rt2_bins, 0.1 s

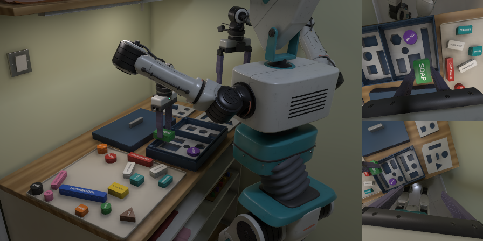R 368 -61 1094, 0 0 -100, 0 -100 0, 128. L 404 249 899, -1 1 -100, -50 87 1, 52. Base. Camera -663 836 1523, 77 -48 -42, -52 -85 2

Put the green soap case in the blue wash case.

0 128 128 128 128 128 128 0 128 123 124 128 128 129 164 128 128 128
